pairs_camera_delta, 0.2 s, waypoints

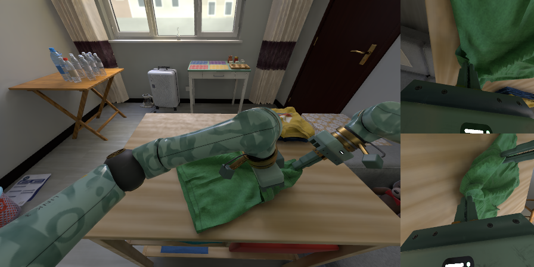R 315 103 429, -57 64 51, -82 -44 -36, 3. L 181 138 375, 38 70 60, -7 -63 78, 3. Base. Head 0 39. Camera 425, 0 -78 -63

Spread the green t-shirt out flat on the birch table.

R: position x=+0 y=+0 z=+0 grip=-3 | L: position x=-2 y=+1 z=-13 rotation rx=+2.5 ry=-1.7 rz=-1.9 grip=-3
